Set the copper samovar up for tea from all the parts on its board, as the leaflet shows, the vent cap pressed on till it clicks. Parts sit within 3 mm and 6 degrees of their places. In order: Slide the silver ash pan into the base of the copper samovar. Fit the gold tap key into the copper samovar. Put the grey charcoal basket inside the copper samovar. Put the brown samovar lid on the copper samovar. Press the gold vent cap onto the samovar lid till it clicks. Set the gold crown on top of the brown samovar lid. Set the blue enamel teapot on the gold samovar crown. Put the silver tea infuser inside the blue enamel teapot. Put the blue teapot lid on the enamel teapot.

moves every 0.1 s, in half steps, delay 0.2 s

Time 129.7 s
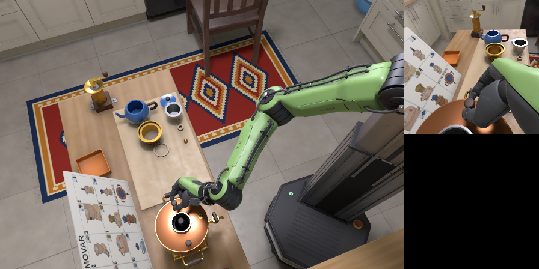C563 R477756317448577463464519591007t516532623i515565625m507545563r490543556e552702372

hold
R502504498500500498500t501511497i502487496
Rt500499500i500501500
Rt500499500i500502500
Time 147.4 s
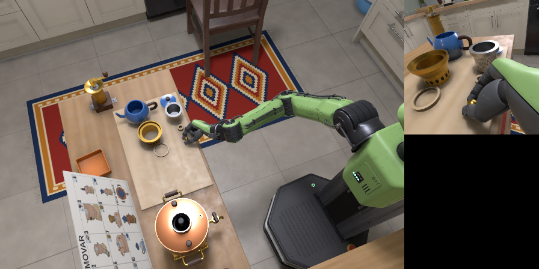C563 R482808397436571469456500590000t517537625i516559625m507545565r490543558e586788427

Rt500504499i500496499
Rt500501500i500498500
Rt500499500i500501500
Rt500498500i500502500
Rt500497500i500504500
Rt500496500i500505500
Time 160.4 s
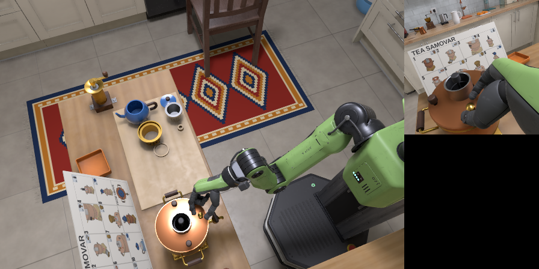C563 R498752308479569431405500530013t515528624i515567625m507544573r490540565e562786347

R517498495
R514502496500498500500
R508506497
R504508497
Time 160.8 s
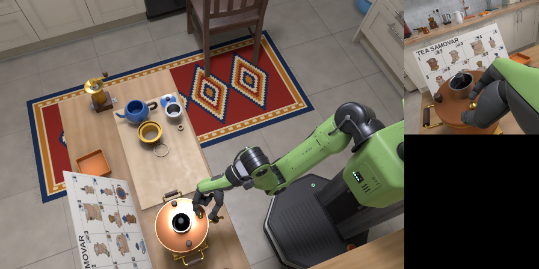C563 R500750308480570431404501528012t515528624i515566625m507543574r490540566e561785345

R502512500500500500500i500500501
R500516500
R500518498
R500518498i499498500
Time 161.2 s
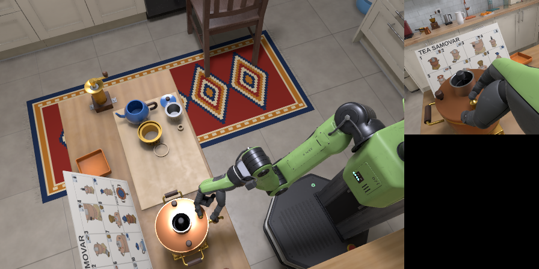C563 R502751307480569430404500527012t515528624i515567625m507543574r490540566e563786345

R500518500i499497499
hold
Ri498496499
R500514498
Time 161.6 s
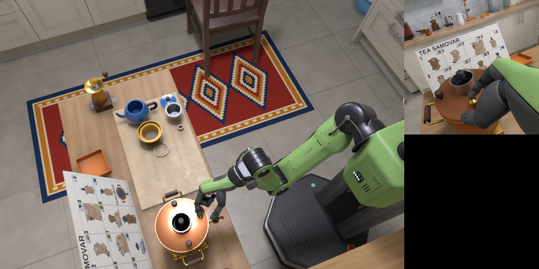C563 R502751307479568430404499527013t515528624i516568626m507543574r490540566e564787345

R500508498
R500500498i498496499
R496494501i498495499
R490492503502502498500
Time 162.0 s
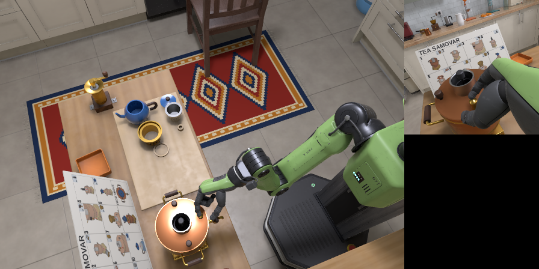C563 R502751307479569430404499527013t515528624i516567626m507543574r490540566e564787345

R484494504500504498500
R482502505500504500500i500501500
R484512502i500502500
R488520502500502500500i500502500
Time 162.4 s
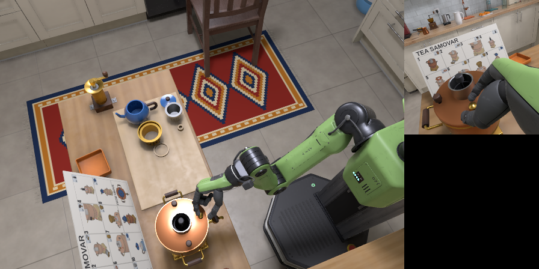C563 R500750308480569431404500529010t515528624i515563625m507543574r490540566e561785346

R494522501
R498520502
hold
hold
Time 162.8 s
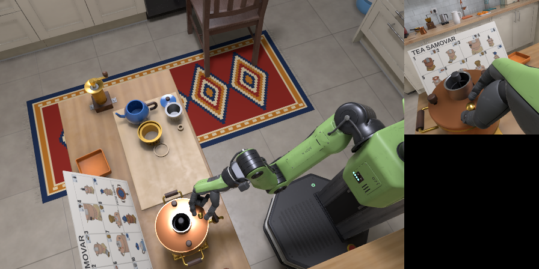C563 R497754308479569431405500530011t515528624i515565625m507543574r490540566e562787347

R500500500
Rt500505500i500496500
hold
Rt500505500i500496500
Rt500502500i501496500
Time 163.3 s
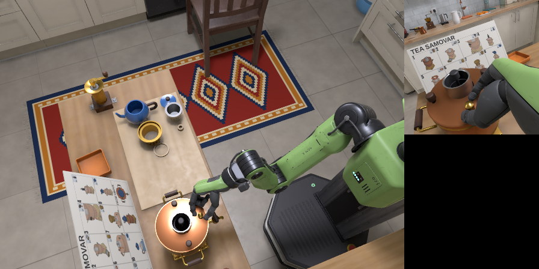C563 R497755308478569431405500530008t515530624i515563625m507543574r490540566e563788348

Rt500499500i501496500
Ri501496500
Rt500506499i500496499r500500499
Rt501512497i501491497m500500497r500500497
hold
Ri501491497m500500497r500500497
Rt501512497i502490497m500500497r500500497
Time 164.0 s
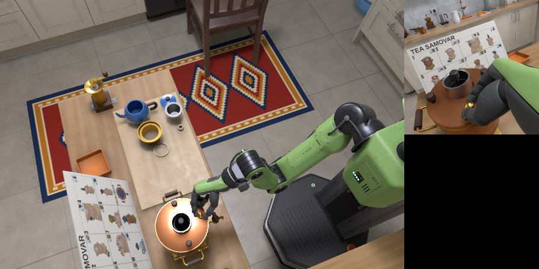C563 R497755308478569431405500530004t515532625i516559625m507543573r490540565e563788348

Ri502489496m500500497r500500497
R500498500m500500497r500500497
R500494500m500500497r500500497
R500492500t501513496m500500497
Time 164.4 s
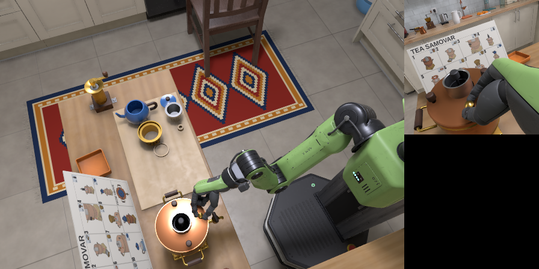C563 R497755308478569431405500530003t515533625i516559625m507544568r490540561e563788348

Rt501514496i502488496m500500497r500501497
Rm500500497
Rt501514495i502486495m500501498
Rt501515495r500501499
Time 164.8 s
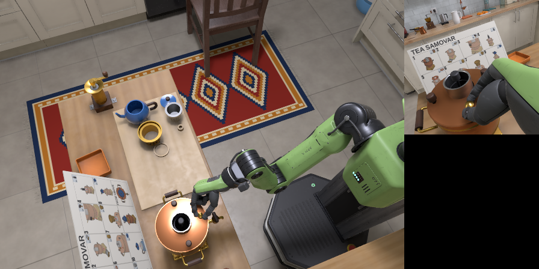C563 R497754308478569431405500530003t515533625i516559625m507544565r490541557e563787347

R502498500m500501499r500502499
hold
R504498497
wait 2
R502502498
